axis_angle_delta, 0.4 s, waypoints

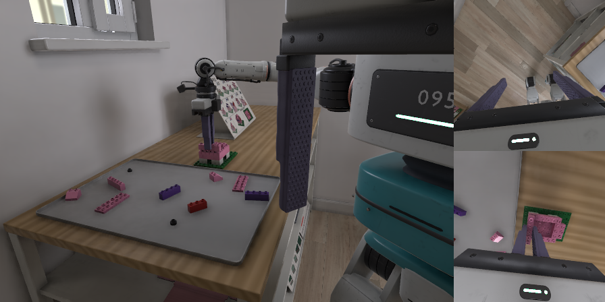R 198 -647 77, -1 0 -100, -77 -64 1, 14. L 428 104 263, 0 0 -100, 0 -100 0, 128. Base. Camera 582 201 386, -44 -83 -34, -88 48 -3

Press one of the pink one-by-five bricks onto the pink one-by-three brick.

right position: 0.0 0.0 -1.8; gripper: 0.1
base: 0.0 0.0 0.0
